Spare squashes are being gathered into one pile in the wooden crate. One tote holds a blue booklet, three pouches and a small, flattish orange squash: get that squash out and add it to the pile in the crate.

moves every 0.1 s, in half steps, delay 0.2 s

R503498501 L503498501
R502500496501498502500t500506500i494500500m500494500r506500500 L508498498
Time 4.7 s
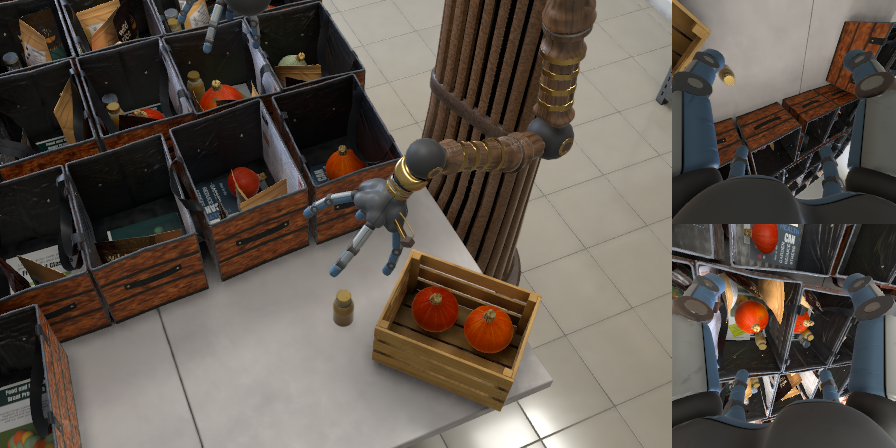C552 R423829681473595482405477523196t500390679i609500679m500609679r391500679e457736595 L511833498447584490472471409195t500610679i610500679m500390679r390500679e631812558

R506506490504494502500t500512500i489500500m500489500r511500500 L517496493500498500500
R507514477507488505500t500511500i489500500m500489500r511500500 L532492484500496500500
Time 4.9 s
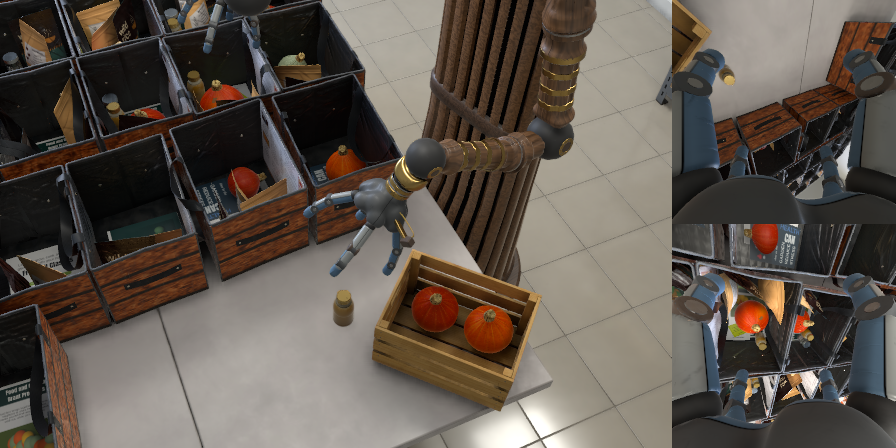C552 R423829680473594482405477522196t500392679i608500679m500608679r392500679e458736594 L511833498447584490472471409195t500610679i610500679m500390679r390500679e631811558

R510522462509482508500t500508500i489500500m500489500r511500500 L549488474500494500500
R512528449512476509500t500505500i489500500m500489500r511500500 L568484462500492500500
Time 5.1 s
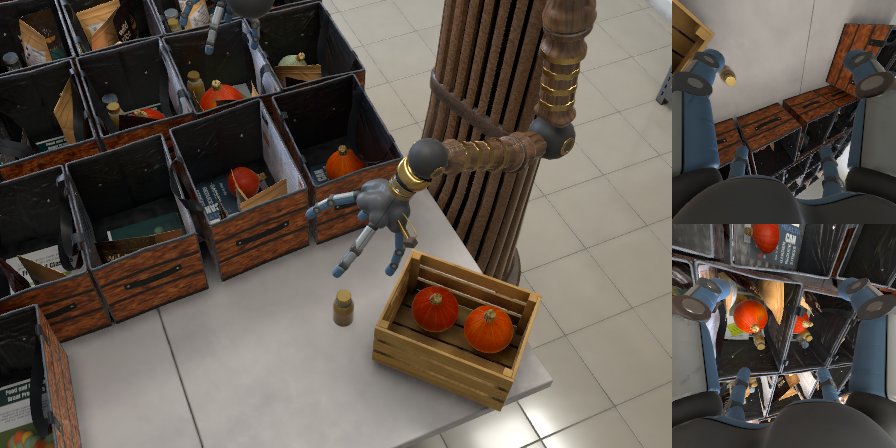C552 R423831678472595483405475517178t500401679i599500679m500599679r401500679e461738591 L514833497447584489473471408195t500610679i610500679m500390679r390500679e633811558

R514532445515472510500t500505500i489500500m500489500r511500500e572526442 L581482453501492502500
R515534443517472509500t500506500i489500500m500489500r511500500e578524443 L589478450501490502500
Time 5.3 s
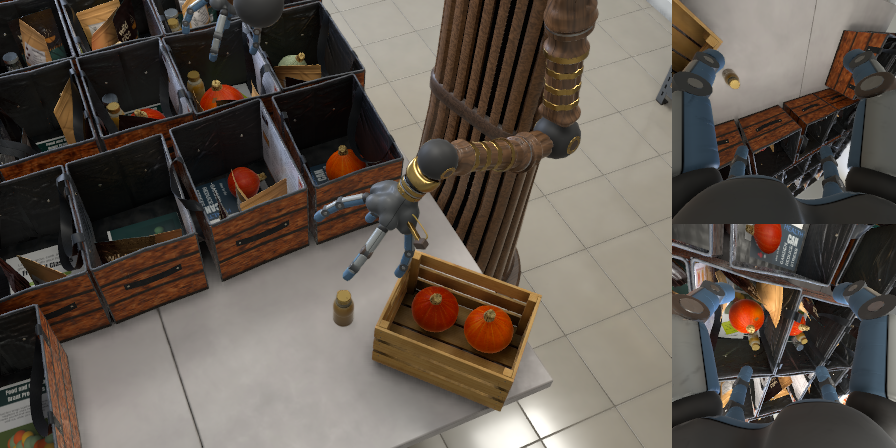C552 R424834673470594485405471508168t500405679i592500679m500592679r408500679e468741586 L521831493448584487476471407195t500610679i610500679m500390679r390500679e637811558

R513536444516470507500t500507500i490500500m500490500r510500500e580526446 L589478450500490500500
R512538445514470504500t500508500i496500500m500496500r504500500 L589478450499490498500
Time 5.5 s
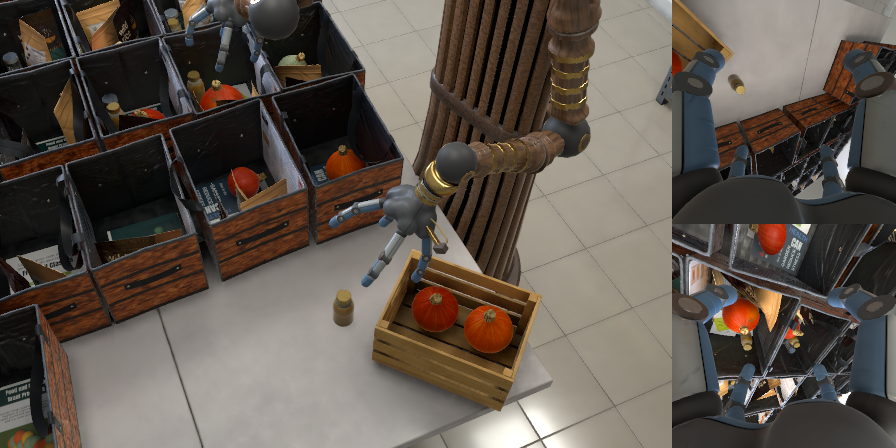C552 R425838667468594487406468495157t500409679i585500679m500585679r415500679e476744580 L531829487447584486479471406195t500610679i610500679m500390679r390500679e643809558

R510538446513470502500t500508500i496500500m500496500r504500500 L589478450500490500500
R508538447513468499500t500499500i499500500m500499500r501500500 L587478451500488500500
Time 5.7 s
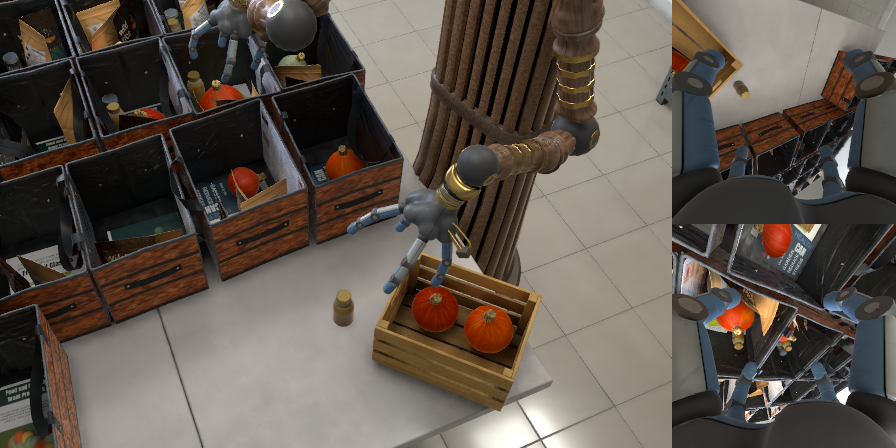C552 R427842660468594489407467482147t500414679i581500679m500581679r419500679e485747575 L541826481448584484483471406195t500610679i610500679m500390679r390500679e646809559

R510538446511468496500t500506500i484500499m500484499r516500499e564518474 L590480452500488500500
R509538448510470494500t500501500i499500500m500499500r501500500e552514481 L590478452500490500500
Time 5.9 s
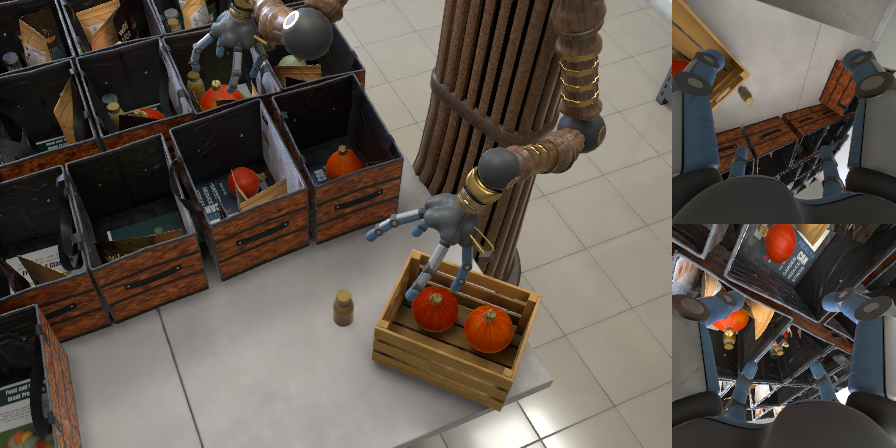C552 R428847654470595490410468470143t500417679i580500679m500580679r420500679e493751572 L550824476449584482487471405195t500610679i610500679m500390679r390500679e650808560

R507536452511470491500t500505500i497500500m500496500r504500500e546516487 L589478450499490498500
R505536453509470488500i507500500m500507500r493500500e535518493 L587478451499488498500
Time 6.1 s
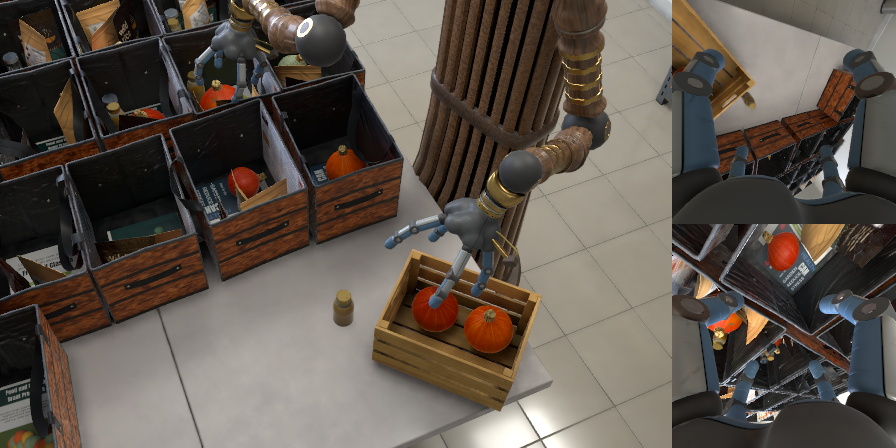C552 R429851648473596491414472458133t500419679i572500679m500572679r428500679e499752570 L561822470449584480491471405195t500610679i610500679m500390679r390500679e652807561

R503536454508470486500e524516498 L586478452500488500500e507498492
R502536460504470484500 L588478453500490500500e547480477
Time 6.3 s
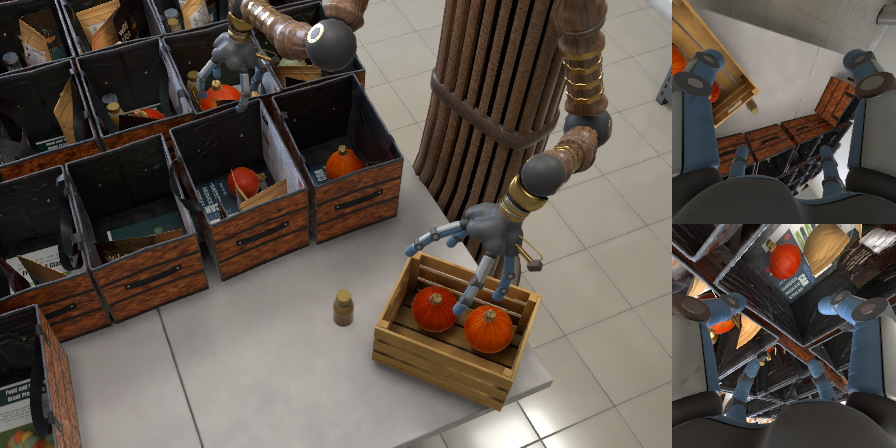C552 R430855643478597492418477447135t500421679i575500679m500575679r425500679e503754569 L570819465451584478495471404195t500610679i610500679m500390679r390500679e652807561

R500534461503472482500 L588478453499490498500e580464467
R502534464503472482500 L589476450499488498500e567468472
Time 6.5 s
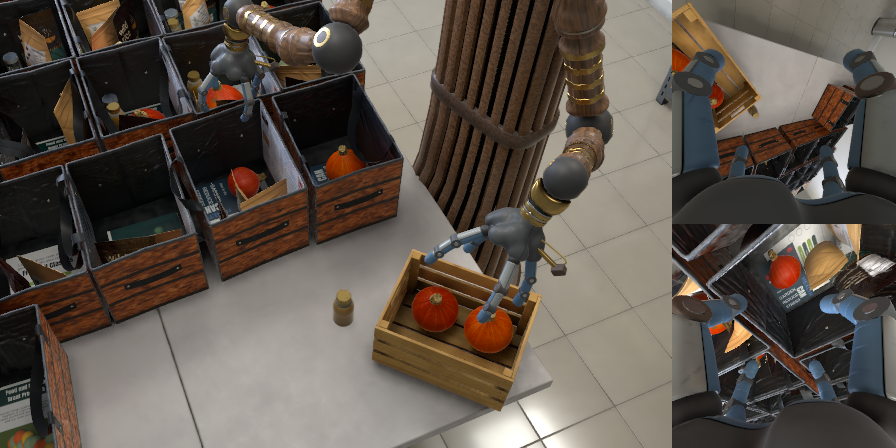C552 R430859638485599492424483437137t500421679i578500679m500578679r422500679e505756570 L580817459451584476498472404195t500610679i610500679m500390679r390500679e657805559

R501534467502472480500 L589476450498488501500e539480480
R497532467500474479500 L587478454498490501500e528484484
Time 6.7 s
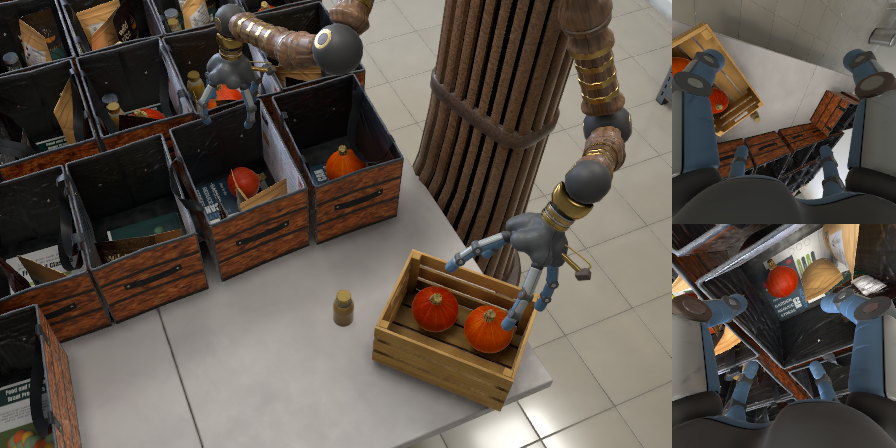C552 R431863633493599493430490429138t500421679i579500679m500579679r421500679e505757571 L590815454453584474502472404195t500610679i610500679m500390679r390500679e665801556

R496534470499476478500 L585478455497490499500e530482480
R496534473498476476500 L577480457499490498500e530482480
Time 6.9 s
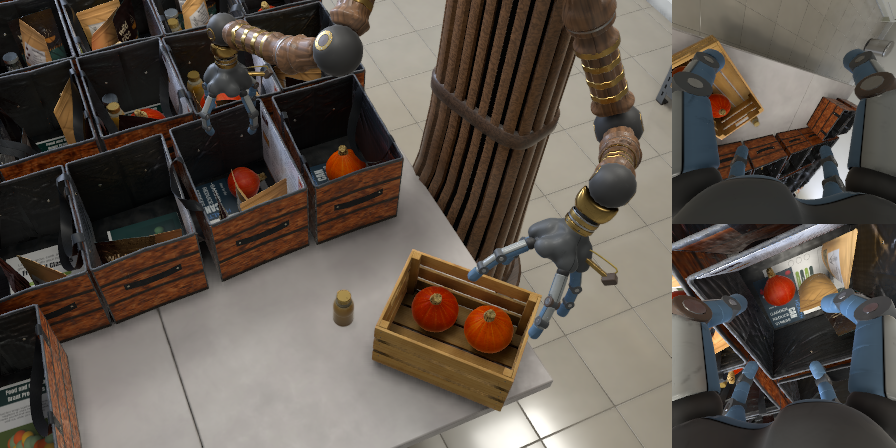C552 R431866630500600493435494424138t500421679i579500679m500579679r421500679e505758572 L598813449453584473505472404195t500610679i610500679m500390679r390500679e666800555

R497532474498478476500 L569482464500490500500e527482482
R499524478497482479500 L550486475498492501500e519486489
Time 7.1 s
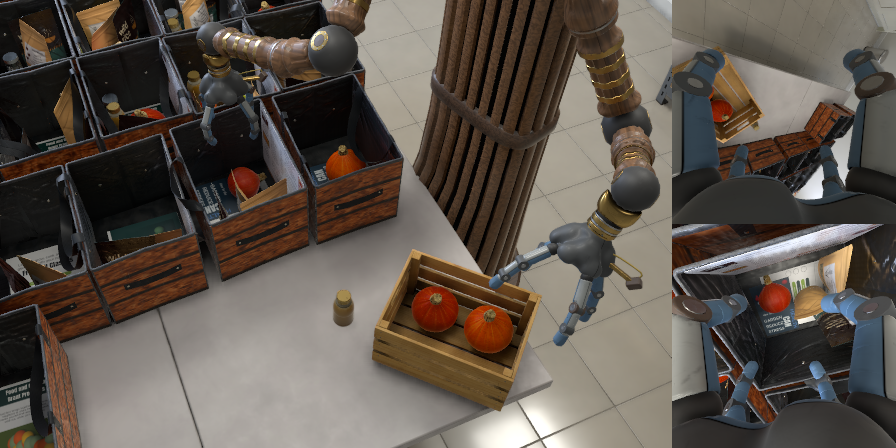C552 R431870627509599493443500418138t500421679i579500679m500579679r421500679e502760574 L607811444455584471509471405195t500610679i610500679m500390679r390500679e670798553

R499518487496486486500 L533490485e514492492
R500510496498492492500 L516494495e506496494
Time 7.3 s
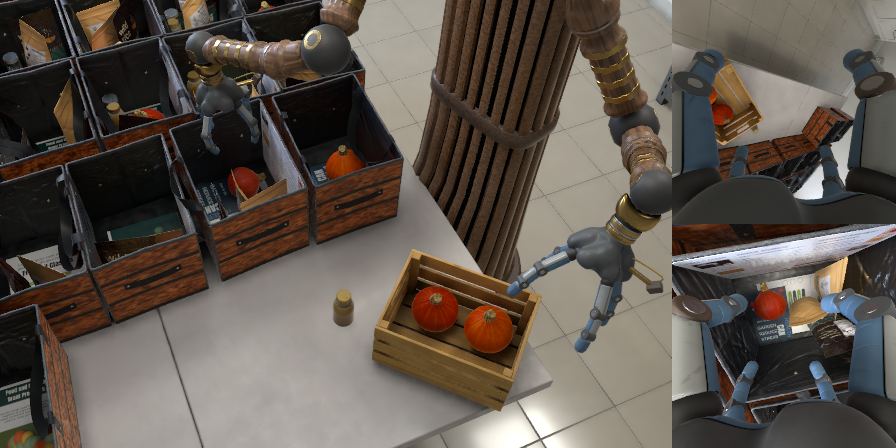C552 R431873623521598494451505413138t500421679i579500679m500579679r421500679e497762578 L615809440455584469512472405195t500610679i610500679m500390679r390500679e674796551

hold
L501498502
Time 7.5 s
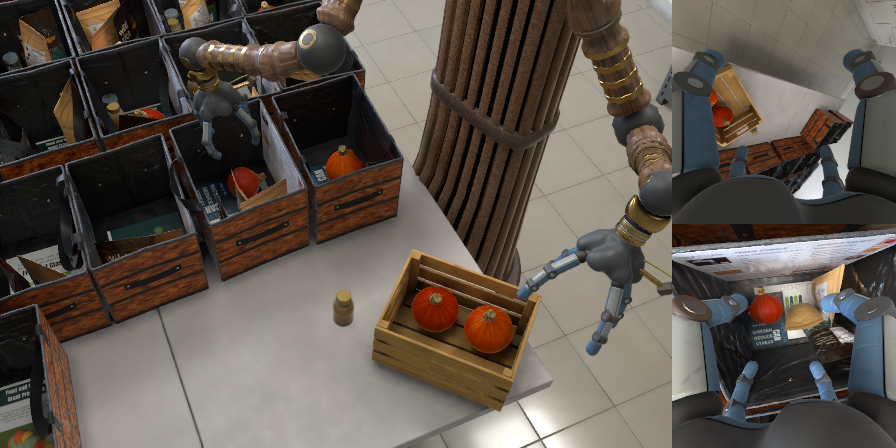C552 R431875623524597494454506411138t500421679i579500679m500579679r421500679e496763579 L617808439455584469513471405195t500610679i610500679m500390679r390500679e675795551

hold
hold
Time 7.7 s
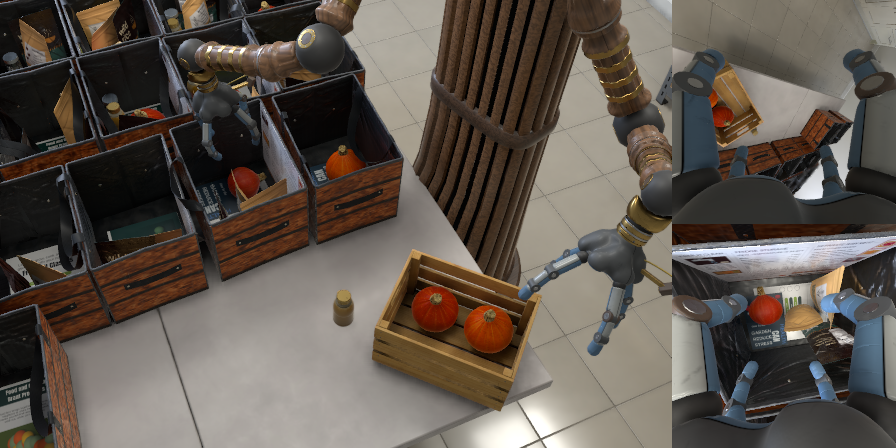C552 R431875622525597494454506411138t500421679i579500679m500579679r421500679e496763579 L617808439456584469513471405195t500610679i610500679m500390679r390500679e675795551

hold
L500498504
R500498504 L500496507
hold
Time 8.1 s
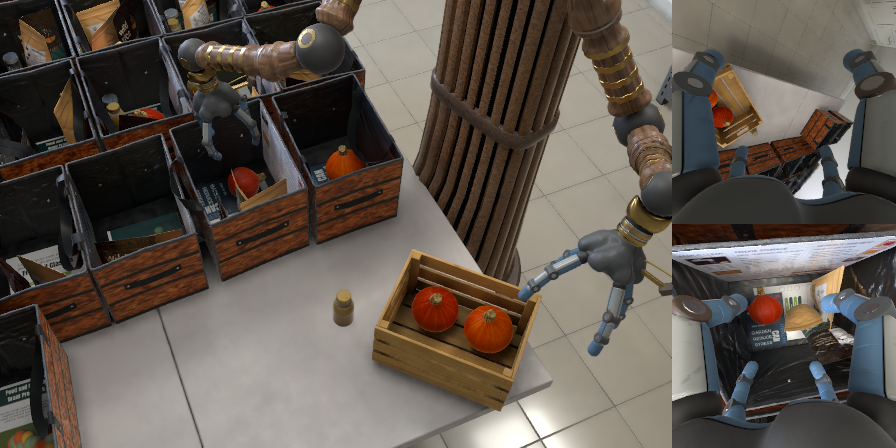C552 R431875622524597494454506411138t500421679i579500679m500579679r421500679e496763579 L617809439456584469513471405195t500610679i610500679m500390679r390500679e675795551

hold
hold
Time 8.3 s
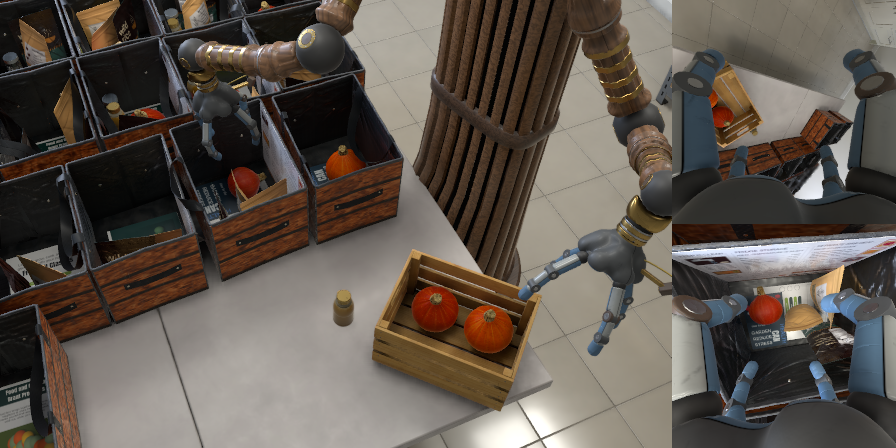C552 R431875623524597494454506411138t500421679i579500679m500579679r421500679e496763579 L617808439456584468513471405195t500610679i610500679m500390679r390500679e675795551

R501504502 L502502503
R501514502e498514501 L502512503e498512497
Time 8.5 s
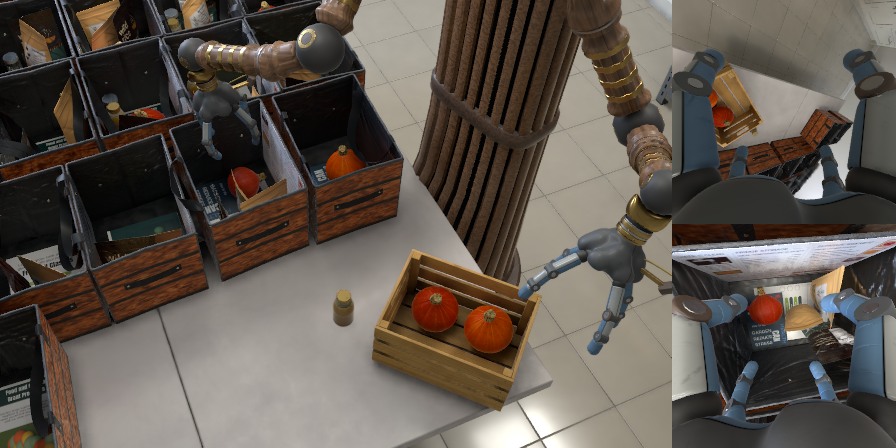C552 R431875623524597494454506411138t500421679i579500679m500579679r421500679e496763579 L617808439456584468513471405195t500610679i610500679m500390679r390500679e675795551

R500526504e500528500 L500524504e500528496
R500538504e500540500 L500536504e500538496
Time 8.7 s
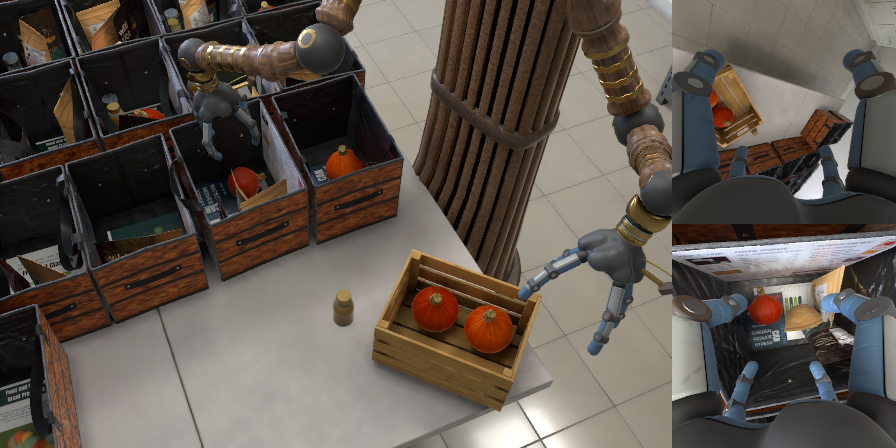C552 R431876622524597494454506411138t500421679i579500679m500579679r421500679e496764579 L617810439456584469513471405195t500610679i610500679m500390679r390500679e675796551

R499546503e499544503 L499544503e499542498
R501552502e499546505 L499550503e497544502
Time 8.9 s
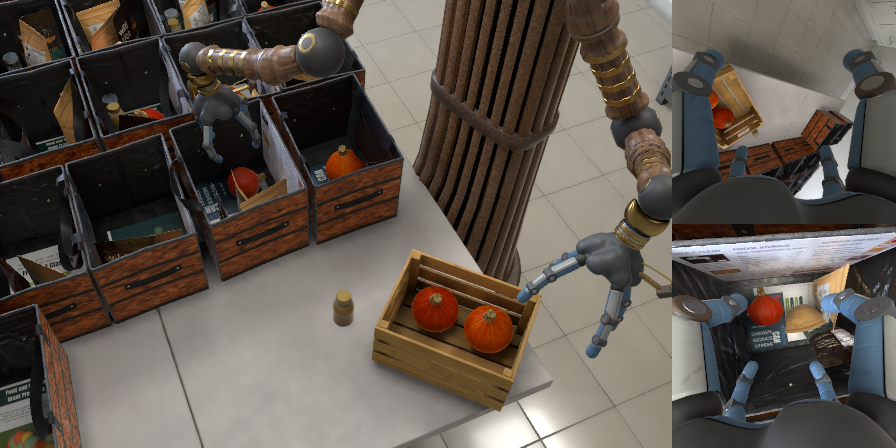C552 R431879623524597494454506411138t500421679i579500679m500579679r421500679e496766579 L617813439456584469513471405195t500610679i610500679m500390679r390500679e675798551

R501548502e499544503 L500546504e497542499
R499540503e500542500 L502538503e501540497
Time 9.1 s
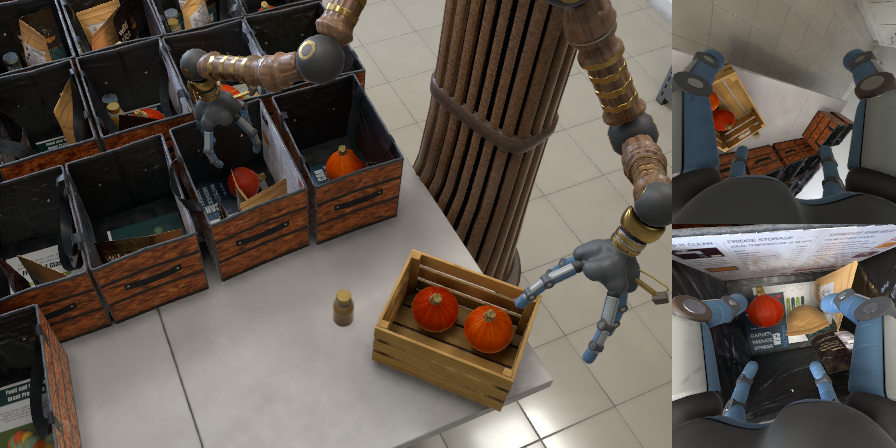C552 R431886623525597494454506411138t500421679i579500679m500579679r421500679e495774580 L617820439456584469513471405195t500610679i610500679m500390679r390500679e675805552

R499538503e500540500 L502536503e501540495
R501540502e500540500 L500538504e500540496
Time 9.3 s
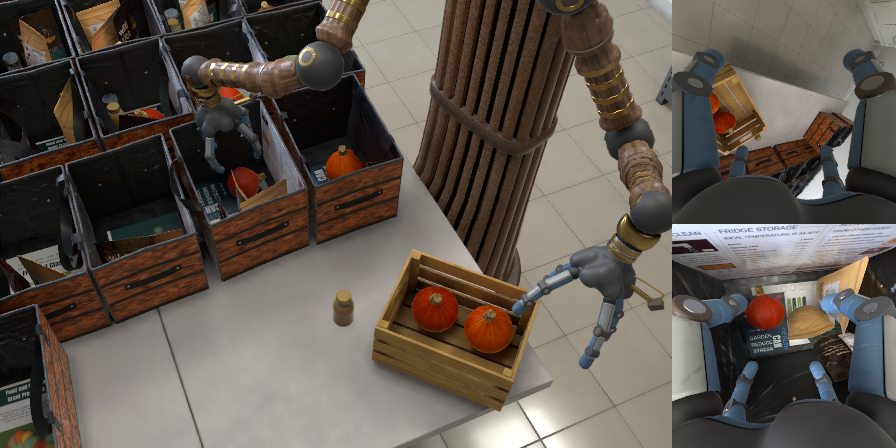C552 R431891623524597494454506411138t500421679i579500679m500579679r421500679e495778580 L617824439456584469513471405195t500610679i610500679m500390679r390500679e675810552

R501540502e500540500 L499538503e500540496
R499538503e500540500 L501536502e500540496
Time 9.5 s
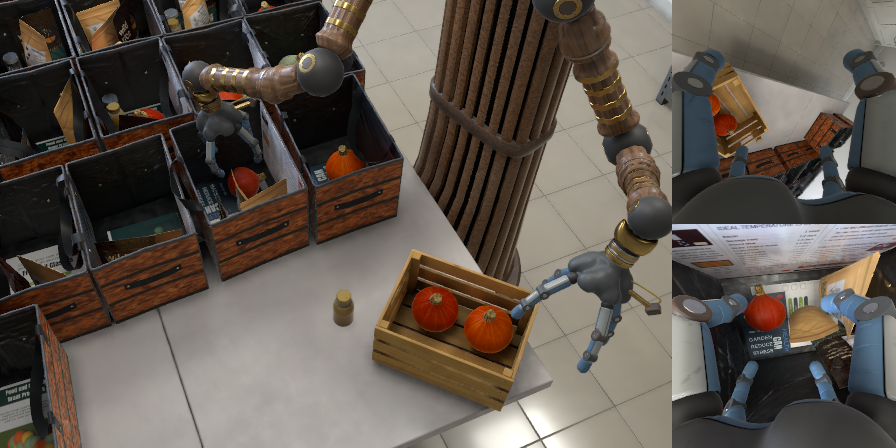C552 R431895623524597494454506411138t500421679i579500679m500579679r421500679e495783580 L617829439456584469513471405195t500610679i610500679m500390679r390500679e675814552

R499538503e500540500 L502536503e501540495
R502540503e500542500 L500540504e500540496
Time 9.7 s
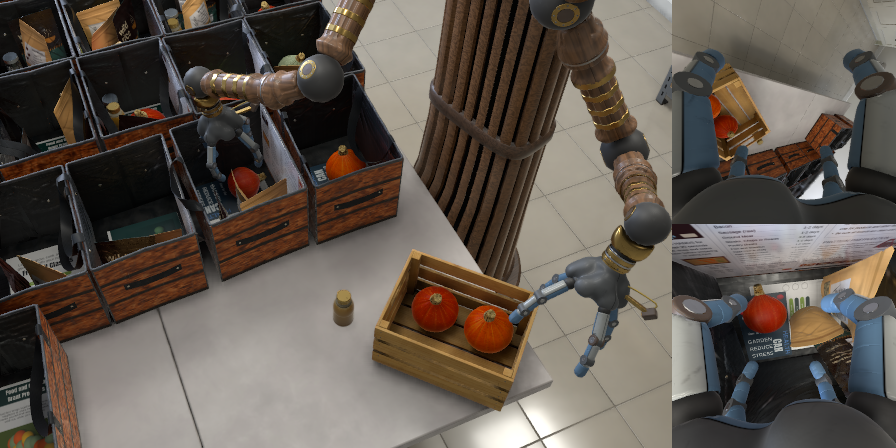C552 R431900622524597494454506411138t500421679i579500679m500579679r421500679e495787580 L617833439456584469513471405195t500610679i610500679m500390679r390500679e674819552

R502540503e500542500 L499540503e500540496
R501540502e500540500 L499538503e500540496
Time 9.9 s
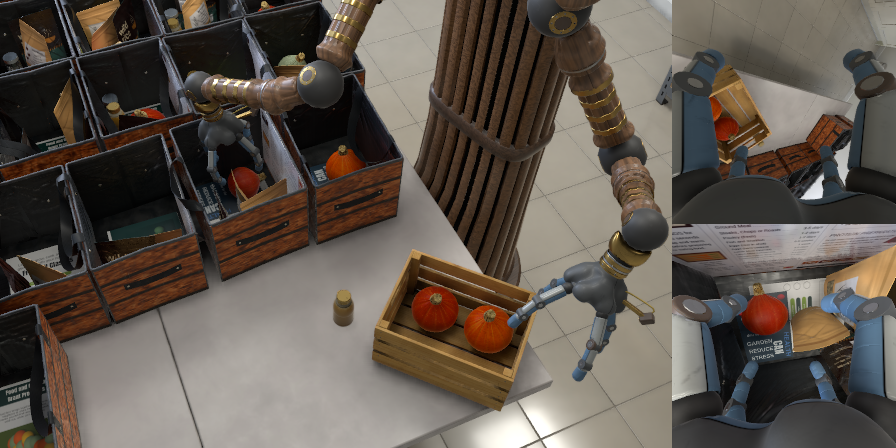C552 R431904623524597494454506411138t500421679i579500679m500579679r421500679e495792580 L617838439456584469513471405195t500610679i610500679m500390679r390500679e675823552

R499534503e499538498 L502532503e501538495
R499524503e500532496 L502522503e504534491
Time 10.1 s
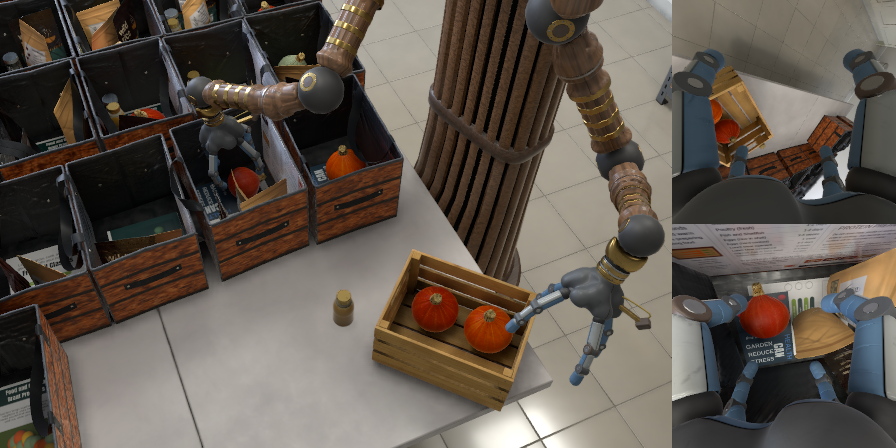C552 R431908623524597494454506411138t500421679i579500679m500579679r421500679e496794580 L617841439456584469513471405195t500610679i610500679m500390679r390500679e674826552

R501512502e500518496 L499510503e504520491
hold
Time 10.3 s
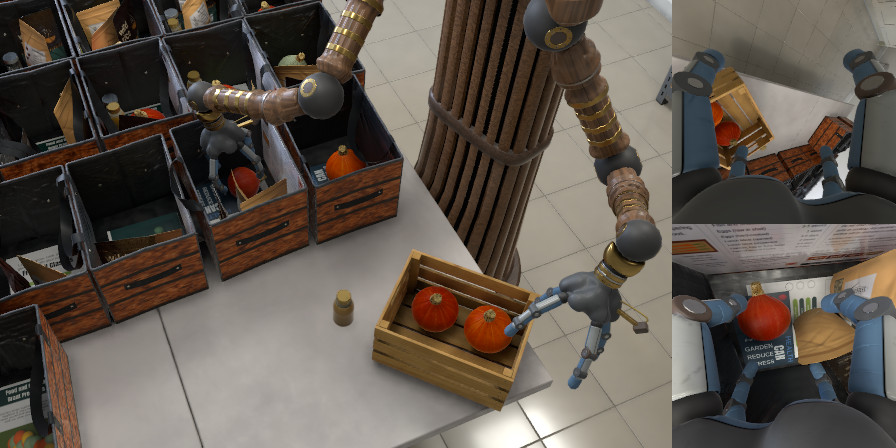C552 R431912623524597494454506411138t500421679i579500679m500579679r421500679e496800579 L617845439456584468513471405195t500610679i610500679m500390679r390500679e675832551

hold
hold
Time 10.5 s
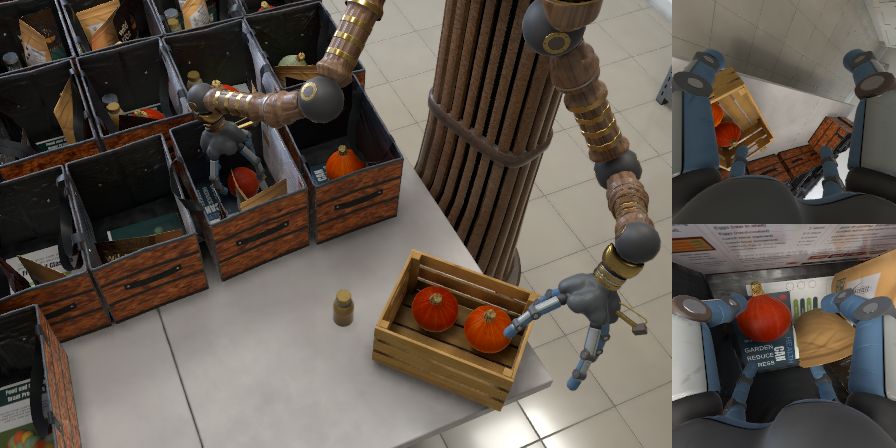C552 R431912623524597494454506411138t500421679i579500679m500579679r421500679e496801579 L617846439456584468513471405195t500610679i610500679m500390679r390500679e675833551

hold
R500508504498502501500
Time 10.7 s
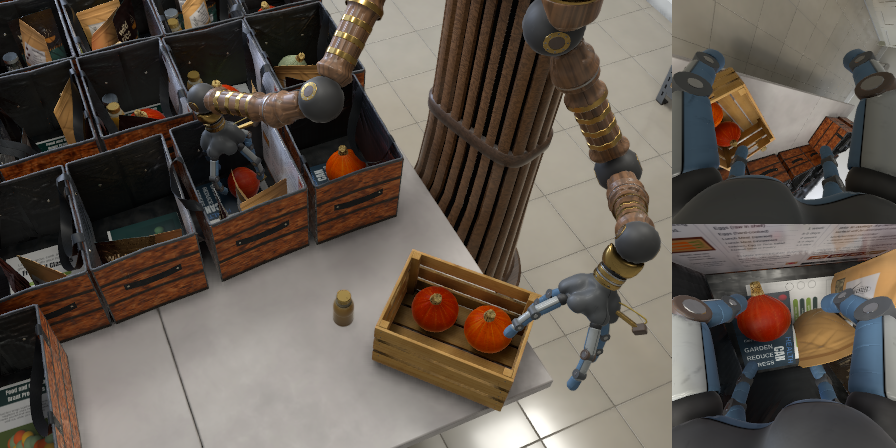C552 R431912623524597494454506411138t500421679i579500679m500579679r421500679e496801579 L617846439456584468513471405195t500610679i610500679m500390679r390500679e675833551

R501518506497502499500
R503532510496504498500
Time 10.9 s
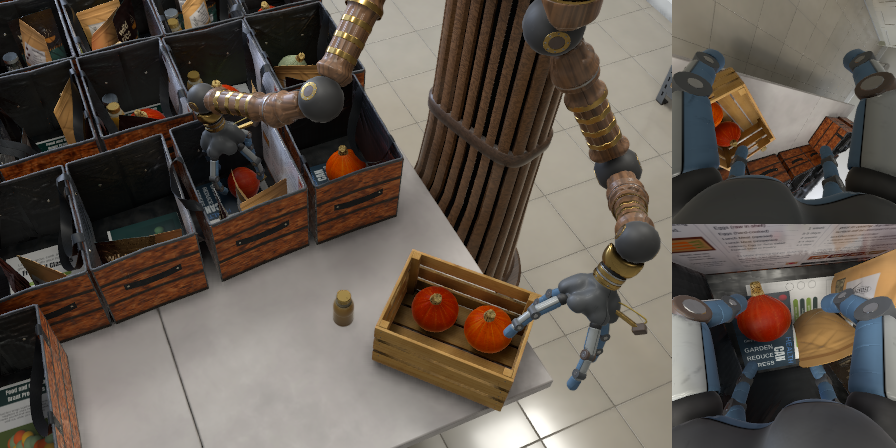C552 R431912623524597494454506411138t500421679i579500679m500579679r421500679e496801579 L617846439456584468513471405195t500610679i610500679m500390679r390500679e675833551

R504546514495504496500
R504558519494504497500
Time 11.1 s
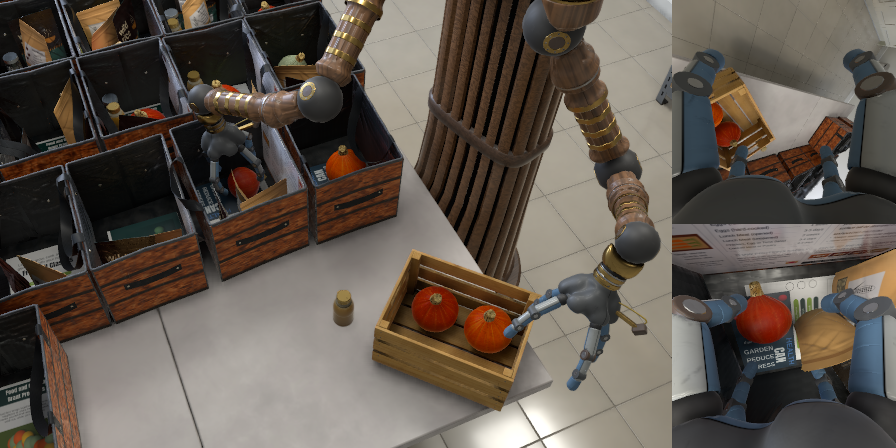C552 R432916623525596492453505412138t500421679i579500679m500579679r421500679e494802581 L617846439456584469513471405195t500610679i610500679m500390679r390500679e675833551

R504560519492504498500t500503500i497500500m500497500r503500500e477524539
R503552517t500508500i492500500m500492500r508500500e478518534
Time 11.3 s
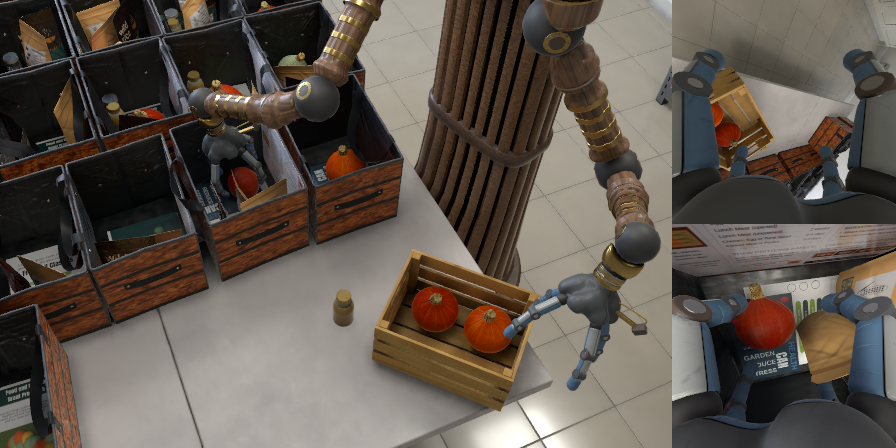C552 R432922625527596490452504413138t500421679i579500679m500579679r421500679e492806586 L617846439456584469513471405195t500610679i610500679m500390679r390500679e675833551

R501540513496502500500t500511500i488500500m500488500r512500500
R502528511t500511499i488500500m500488500r512500500
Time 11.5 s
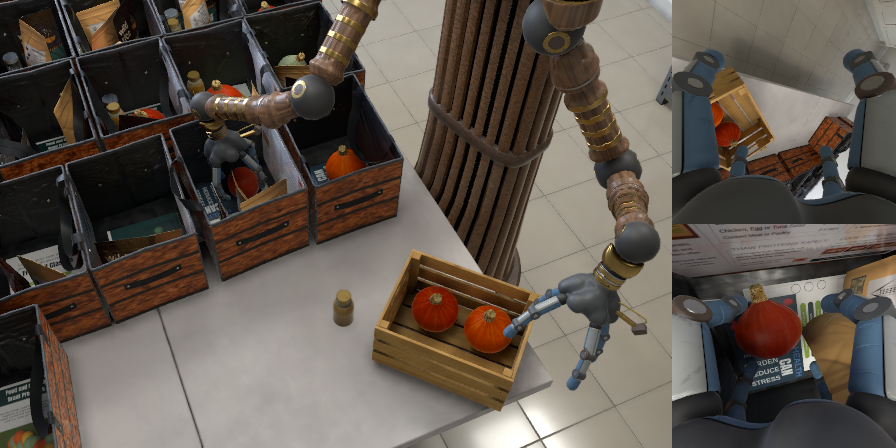C552 R432928627527595487451502413131t500425679i576500679m500576679r424500679e489808589 L617846439456584469513471405195t500610679i610500679m500390679r390500679e675833551

R502518508497500499500t500511499i488500500m500488500r512500500
R500508504t500499500i488500500m500488500r512500500
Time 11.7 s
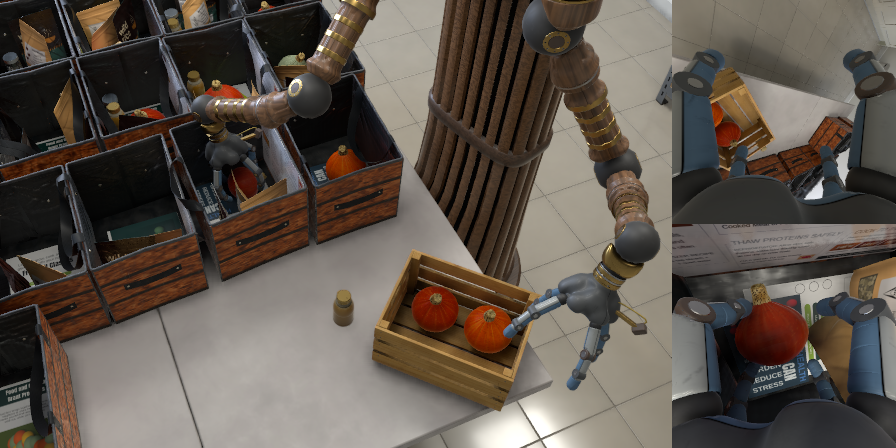C552 R432931627528595486450502413119t500431679i570500679m500570679r430500679e488808591 L617846439456584469513471405195t500610679i610500679m500390679r390500679e675832551

R499504503498500501500t500511498i485500497m500485497r516499497
Rt500525494i471500491m500471491r532498491
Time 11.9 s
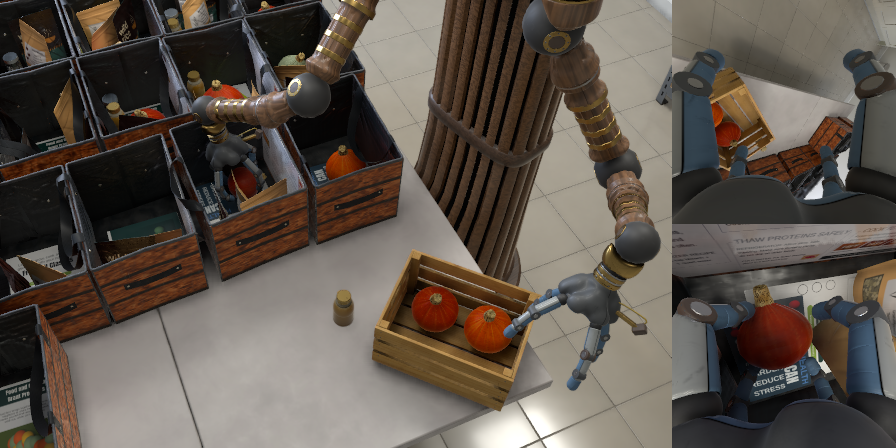C552 R432932628528595486451502413108t500434679i561500679m500561679r436501679e488810593 L617846439456584469513471405195t500610679i610500679m500390679r390500679e675832551

Rt500536489i461500484m500461484r543497484
Ri464498486m500469488r542493485
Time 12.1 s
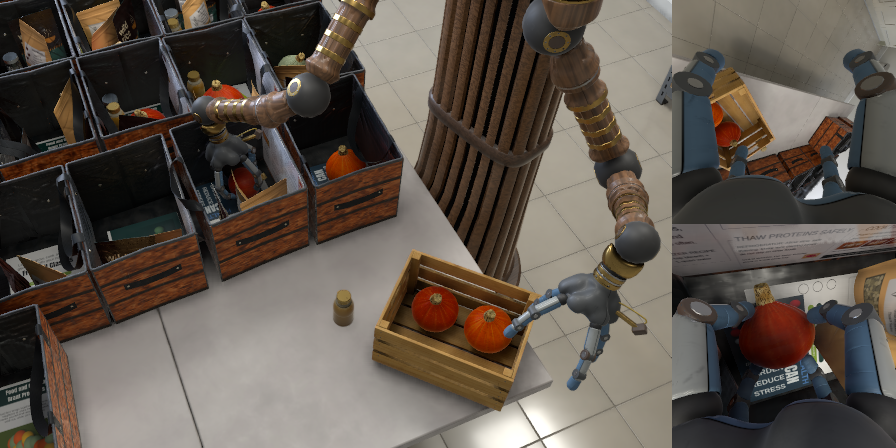C552 R432933628528595485450501413094t500436678i554501677m500550676r440504678e488810593 L617846439456584469513471405195t500610679i610500679m500390679r390500679e675833551

Rm500470488r541492485
Rt500532491r541491485
hold
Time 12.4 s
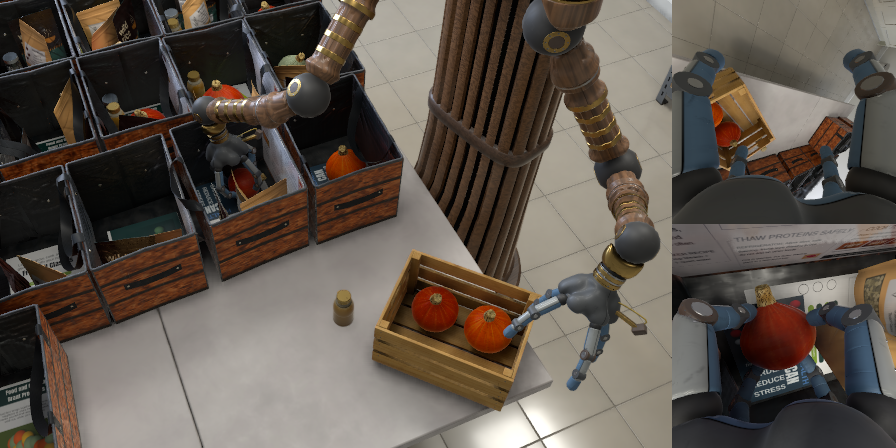C552 R433933628528595485450501413092t500437678i554501677m500549676r440505678e488810593 L617846439456584469513471405195t500610679i610500679m500390679r390500679e675833551

R500496500
R498490501502498503500m501471489r541490485
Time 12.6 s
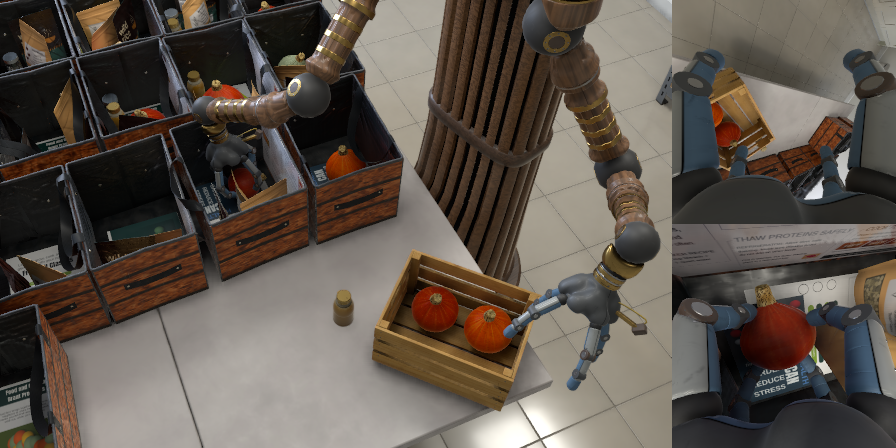C552 R432933628528595485450501413092t500437678i553501677m500549676r440504678e488810593 L617846439456584469513471405195t500610679i610500679m500390679r390500679e675832551

R496480505506496506500
R492462507511494510500 L502498503
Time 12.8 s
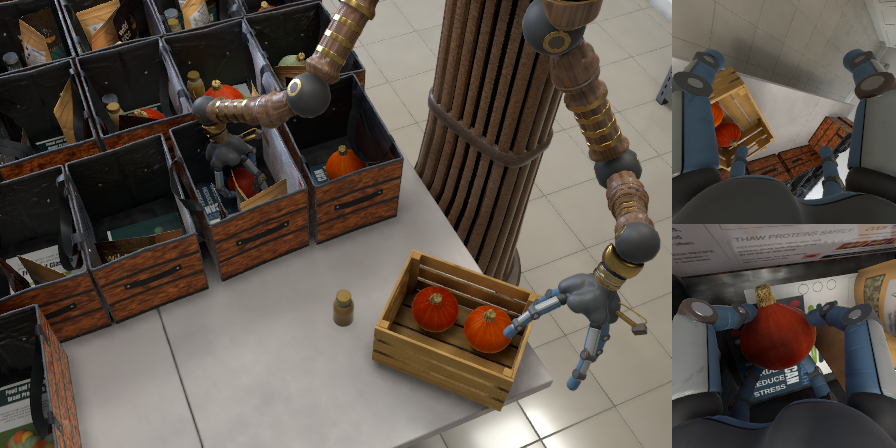C552 R432933628527595486450501413092t500437678i553501677m500549676r440504678e489810592 L617846439456584469513471405195t500610679i610500679m500390679r390500679e675833551

R489446509514492515500r541489485e540482454
R490436506516490519500e549480448
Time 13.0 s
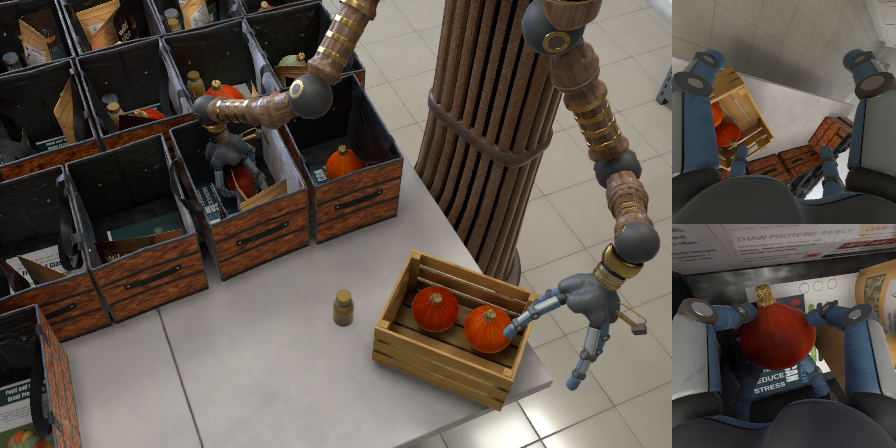C552 R432930629525596489452502412092t500437678i553501677m500549676r440504678e492809589 L617846439456584469513471405195t500610679i610500679m500390679r390500679e675833551

R492434507516490519500t500533490m502472489r541488484e555482452
R497434506514492520500e558484457
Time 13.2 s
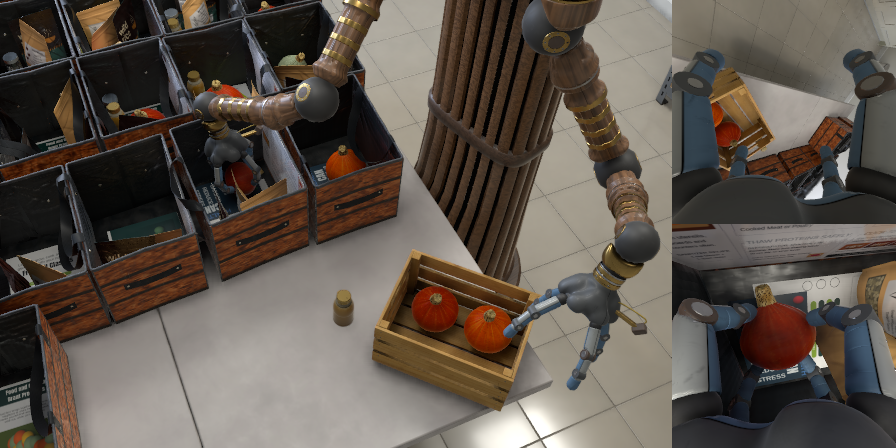C552 R430924629518598495455503411092t500437678i553501677m500549676r440504678e497807583 L617846439456584468513471405195t500610679i610500679m500390679r390500679e675833551

R499432505510492522500e562484459
R504428502509494523500r541487484e565484460
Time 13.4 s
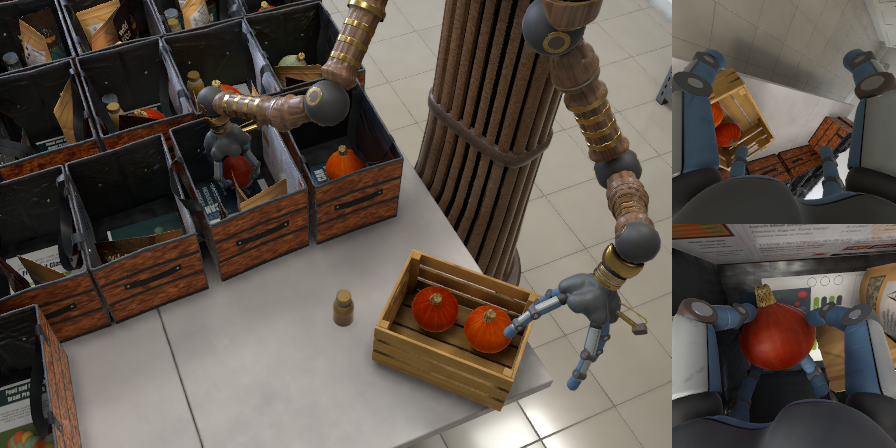C552 R429917630511599501458505409092t500437678i553501677m500549676r440504678e504805578 L617846439456584469513471405195t500610679i610500679m500390679r390500679e675833551

R506426499508496521500e567482463
R509428492503498521500e563478465
